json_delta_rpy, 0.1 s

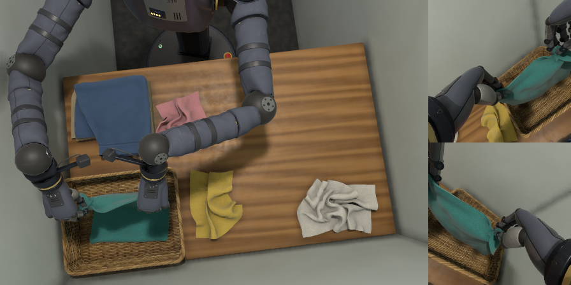R 726 -136 282, 11 4 -99, 94 33 11, 0, tips 20 49 121, 24 61 127, 6 55 126, -12 48 121, -28 51 109. L 678 47 293, 13 -12 -98, -99 -9 -12, 0, tips 16 -40 125, 22 -54 127, 4 -47 126, -13 -47 121, -28 -49 109. Base. Camera 579 216 1169, -9 -1 -100, -15 99 0

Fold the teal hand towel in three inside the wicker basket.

{"right": {"position": {"x": -0.9, "y": 4.8, "z": 0.2}}, "left": {"position": {"x": -0.8, "y": 4.9, "z": -0.5}}}
